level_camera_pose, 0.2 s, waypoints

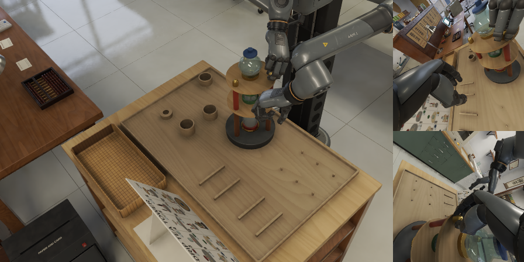R 174 857 973, -30 95 -9, 11 -6 -99, 8, tips 10 36 122, 25 60 124, 6 62 124, -14 43 56. L 147 855 777, 0 100 0, 91 0 -42, 34, tips 16 -22 124, 26 -72 124, 6 -72 125, -13 -40 66. Base. Camera 1173, -7 75 65, 100 9 0
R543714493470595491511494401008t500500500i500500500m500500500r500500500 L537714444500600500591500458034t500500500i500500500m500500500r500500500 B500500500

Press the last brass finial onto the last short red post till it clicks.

R543714493470595491511494401000t507523490i499488496m500488494
